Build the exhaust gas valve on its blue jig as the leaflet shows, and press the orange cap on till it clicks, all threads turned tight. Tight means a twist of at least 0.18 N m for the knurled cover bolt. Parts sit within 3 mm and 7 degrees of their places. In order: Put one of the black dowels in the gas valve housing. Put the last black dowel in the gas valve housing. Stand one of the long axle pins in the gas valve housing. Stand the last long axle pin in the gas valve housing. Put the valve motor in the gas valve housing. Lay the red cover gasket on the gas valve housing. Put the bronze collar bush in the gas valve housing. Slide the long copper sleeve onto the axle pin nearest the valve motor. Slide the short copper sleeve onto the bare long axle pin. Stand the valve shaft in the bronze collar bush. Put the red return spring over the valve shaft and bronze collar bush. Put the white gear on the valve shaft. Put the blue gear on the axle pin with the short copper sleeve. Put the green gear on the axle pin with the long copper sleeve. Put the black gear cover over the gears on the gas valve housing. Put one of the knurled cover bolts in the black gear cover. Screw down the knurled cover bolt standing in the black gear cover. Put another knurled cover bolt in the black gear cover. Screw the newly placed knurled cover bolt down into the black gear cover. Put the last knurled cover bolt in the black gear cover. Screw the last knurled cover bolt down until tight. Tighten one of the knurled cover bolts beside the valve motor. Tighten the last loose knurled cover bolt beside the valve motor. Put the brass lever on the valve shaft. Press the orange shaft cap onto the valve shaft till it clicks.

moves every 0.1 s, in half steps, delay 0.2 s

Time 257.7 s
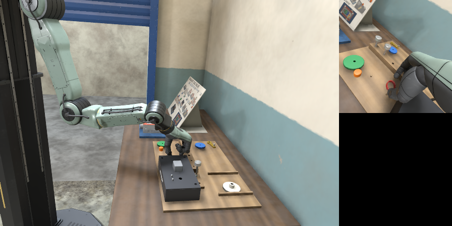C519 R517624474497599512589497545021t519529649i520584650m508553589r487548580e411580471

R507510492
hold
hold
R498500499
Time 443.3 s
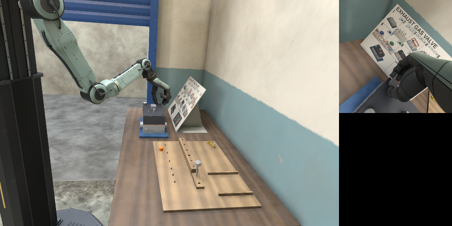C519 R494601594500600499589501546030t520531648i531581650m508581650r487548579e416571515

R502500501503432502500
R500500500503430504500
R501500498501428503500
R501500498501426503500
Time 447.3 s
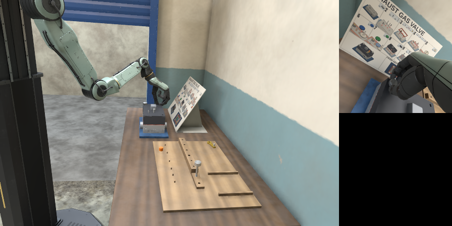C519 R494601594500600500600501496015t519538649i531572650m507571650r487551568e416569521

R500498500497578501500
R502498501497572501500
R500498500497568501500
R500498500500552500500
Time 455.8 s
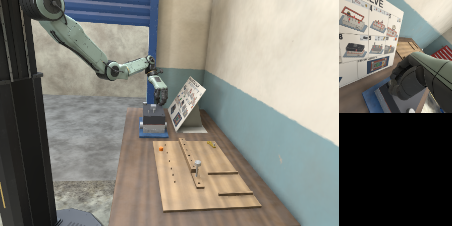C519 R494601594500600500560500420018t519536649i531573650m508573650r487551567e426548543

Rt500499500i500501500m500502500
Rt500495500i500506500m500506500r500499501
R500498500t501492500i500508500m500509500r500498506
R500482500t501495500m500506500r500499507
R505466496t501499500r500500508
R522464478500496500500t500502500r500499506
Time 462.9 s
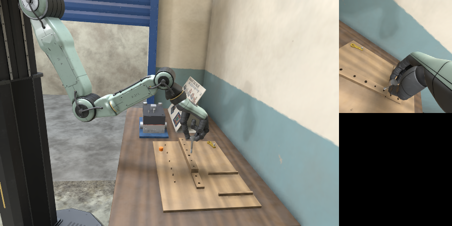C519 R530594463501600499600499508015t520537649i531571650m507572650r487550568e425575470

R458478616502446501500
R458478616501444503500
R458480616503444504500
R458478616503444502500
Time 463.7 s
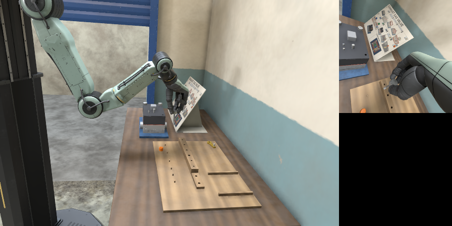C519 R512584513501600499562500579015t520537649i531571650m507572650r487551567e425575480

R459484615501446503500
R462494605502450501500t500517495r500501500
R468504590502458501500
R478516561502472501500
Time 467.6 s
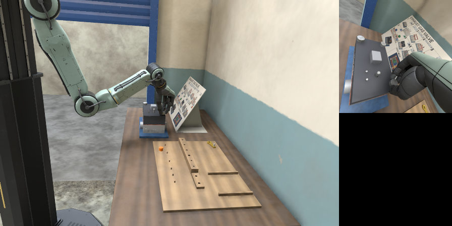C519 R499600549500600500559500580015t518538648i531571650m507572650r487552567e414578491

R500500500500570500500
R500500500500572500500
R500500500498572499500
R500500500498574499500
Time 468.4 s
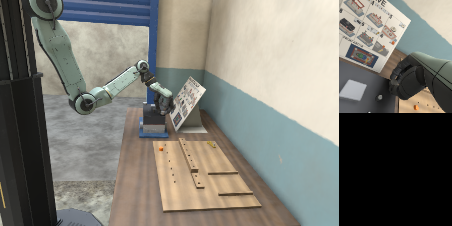C519 R499600549500600501598500482015t518538648i531571650m507572650r487552567e409578499

R500500500500562500500
R500500500500524500500
hold
hold
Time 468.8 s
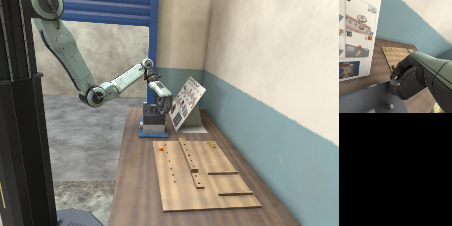C519 R499600550501600500573500432015t518538648i531571650m507572650r487552567e416573510

Rt501511497i499495499m500494498
R498500499500498500500t500503500i500499500m500499500
R498500499500494500500t500499500i500501500m500501500
R500500500500486500500
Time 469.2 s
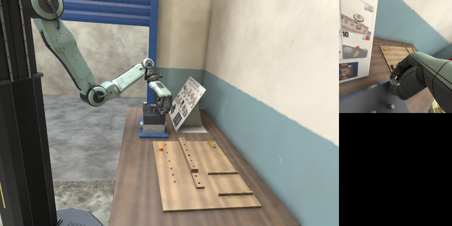C519 R499600550501600500572500431015t518538648i531571650m507572650r487552567e417573510

R500502500500458500500t500499499i500500499m500501499
R500502500499428502500i500501500
R499500497500418500500t500496500i500504500m500503500
R499498497503420499500t500493500i499508500m500508500r500498504
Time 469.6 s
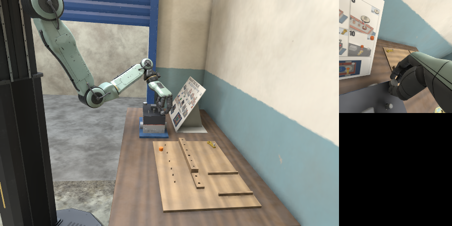C519 R499601550500600500582500443019t518536648i531573650m507574650r487552567e414575507

R500498500503422499500t501495500i500506500m500506500r500497507
R500500500501424498500t501499500m501503500r500497508
R500500500501426498500r500499507
R501500498502428501500r500500505
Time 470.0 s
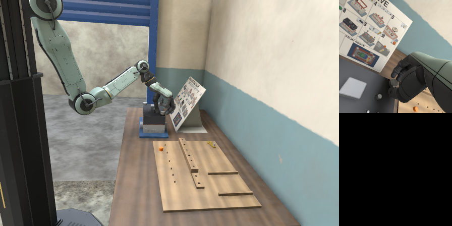C519 R499600549500600500600500500031t518530648i531580650m507581650r487550571e408579496

R501498498502428501500r500500503
R501500498502428501500
R502500501502428501500r500500501
R502498501502426501500
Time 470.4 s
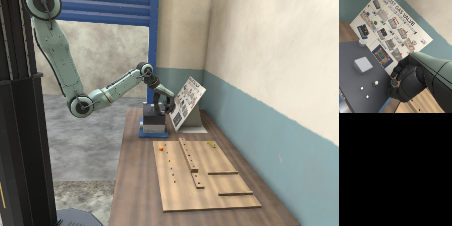C519 R499601549500600499585501553031t519531648i531580650m508581650r487549579e408580491

R503498499502426501500
R501500498502422501500
R501500498502418501500
R503498499499414502500
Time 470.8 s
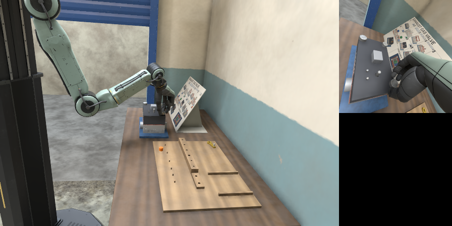C519 R499601550500600499544500590031t519531648i531580650m508581650r487549580e417577491

R502498501499412502500
R500498500501420503500
R500498500501454503500
hold
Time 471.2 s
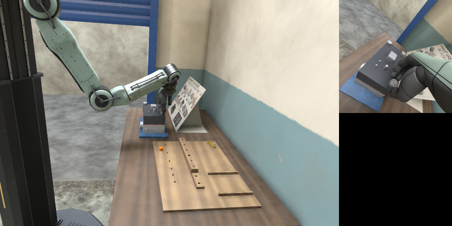C519 R499601549501600500481500598031t519531648i531580650m508581650r487549580e433570494

hold
hold
Rt500501500i500498500m500497500
R501500498t500504500i500495500m500495500
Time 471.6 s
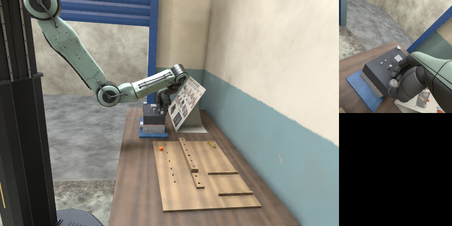C519 R499601550500600500461500592031t519531648i531580650m508581650r487549580e438567496

Rm500494500
R500500500500502500500t500504501i500495500m500494500
R500500500t500503501i500495500m500494500
R500500500500502500500t500504500i500495500m500494500
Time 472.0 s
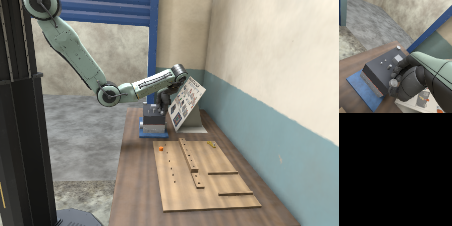C519 R499601549500600500461500592023t519534648i531576650m508576650r487549580e438567496

R500500500500504500500t500499499i500494500m500499499
R500500500500512500500t501508498i499498499m499496498r500500499
R499500497498542499500t501515496i498496498m499494497r500500496
R499502497500574500500
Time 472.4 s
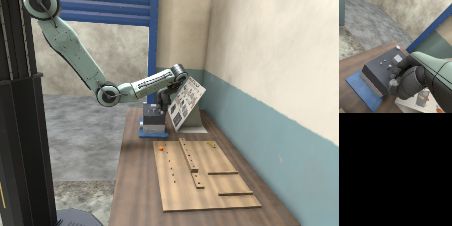C519 R499600550500600500463500593018t519535649i532572651m509573651r487549580e437567496

R498500499501586498500i499494498m500494498r500500496
R500500500501586498500t502515496i499493498m500493497r500500497
R499500502500584500500t503516495i499492497m500492496r500500497
R500500500500578500500t503517495m500491496r500500497
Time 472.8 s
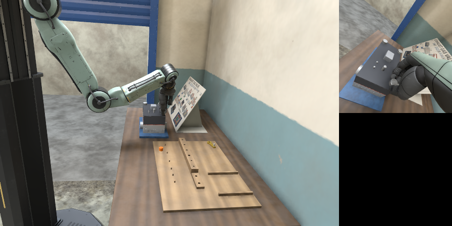C519 R499600549500600500509500600016t518537648i531572650m508572650r487549575e426574492

R500500500501576498500r500501497
R499500502499574497500r500501497
R499500502498570499500
R499500502498570499500m499492497r500501497
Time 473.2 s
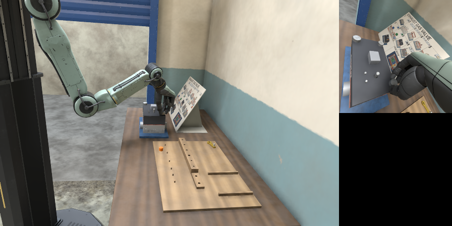C519 R499601549499600500565500576015t519538648i531572650m508572650r487549571e413579490

R500500500498570499500
R500500500500572500500
R500500500500572500500r500501499
R500500500498574499500
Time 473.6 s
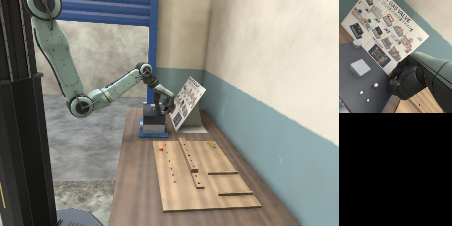C519 R499601549500600500595500532015t519538648i531572650m508572650r487550568e407580492

R500500500498576499500
R500500500500580500500
R500500500499584502500
R502500501497578501500
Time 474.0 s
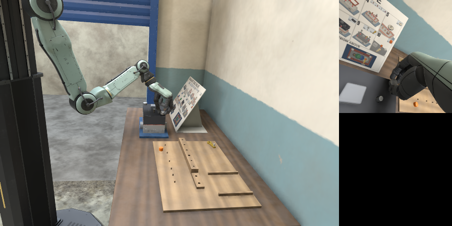C519 R499601549500600500597500476015t519538648i531572650m508572650r487551567e409578500

R500498500497546501500
R500498500
hold
R500498500500500500500t503511497i498494498m500494497
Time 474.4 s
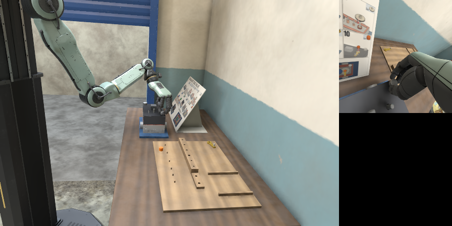C519 R499601549501600500572499431015t519538648i531572650m508572650r487551567e416573510

hold
Rm500494498
Rt501508498i499496499m500496499
Rt500502500i500499500m500499500
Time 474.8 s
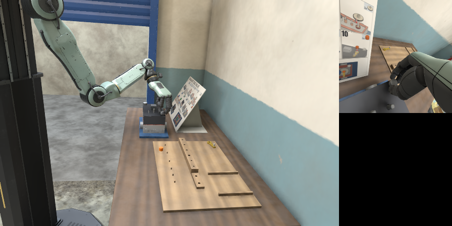C519 R499601549501600499572499430016t519537648i531572650m508572650r487551567e417573510

R500500500502496501500t500499500i501500500m500500499
R500500500502494501500i500501500m500501500
R500500500500484500500
R500500500500454500500t500499500i499501500m500501500
R500500500500426500500t500497500i500503500m500503500
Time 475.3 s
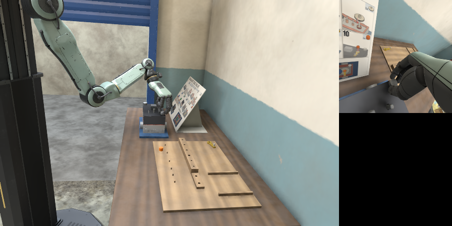C519 R499600549500600500573500432019t519535649i531573650m508573650r487551567e417573510

R499500497500418500500t500494500i500506500m500508499r500498504
R499500497501420498500t501496500r500497507
R500500500501422498500t501499500m500504500r500498509
R500502500500426500500r500499507
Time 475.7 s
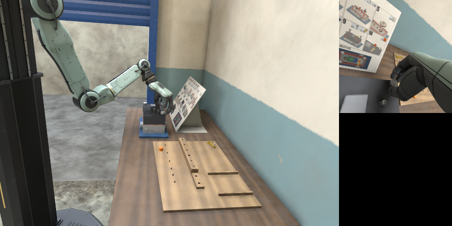C519 R499600549500600499596500473026t519532649i531577650m508577650r487551568e410577501

R498500499502428501500t500501500i500501500m500499500r500500505
R499500497502428501500r500500503
R501500498503430499500
R500500500502430501500
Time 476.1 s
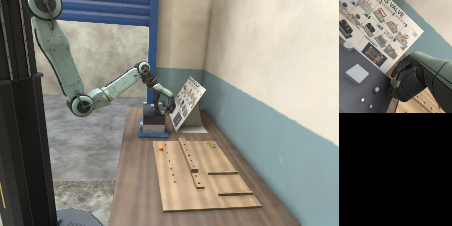C519 R499601549500600499595501530030t520531649i531580650m508581650r487548578e407580493

R500500500502430501500
R501500498502428501500
R501502498502424501500
R500500500499422502500
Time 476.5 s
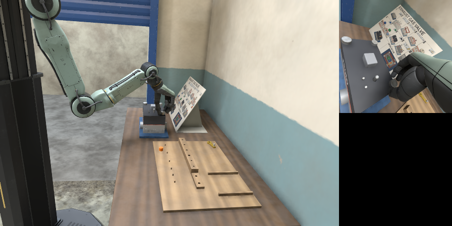C519 R499600549501600499567500574030t520531649i531581650m508581650r487548579e412579491

R500500500499418502500
R501500498501414503500
R501500498501410503500
R501498498499420502500
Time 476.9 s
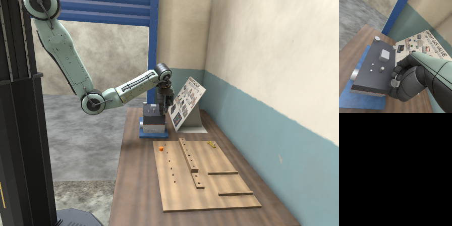C519 R499601549501600499514500599030t520531649i531581650m508581650r487548579e424575492

R500498500499454502500
hold
hold
hold
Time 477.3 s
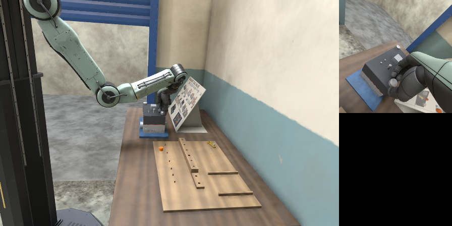C519 R499601549501600500461500592030t519531649i531581650m508581650r487548579e437567496

Rt500503500i500497500m500498500
R502500501499502502500t500505500i500494500m500496500
Rt500505500m500496500
R500500500500502500500t500505500i500494500m500495500
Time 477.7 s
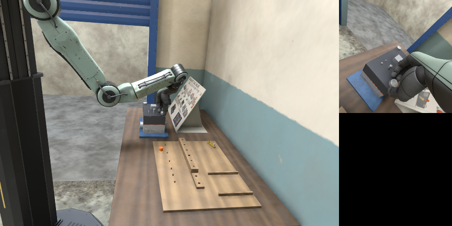C519 R499601549501600500461500592029t520532649i531580650m508580650r487548579e438567496

R498500499t500499500i500494500m500495500
R498500499500502500500t500499500i500494500m500495500
R500500500500504500500t500501499i500498499m501500500
R500500500500510500500t501509498i499496498m500498499r500500499
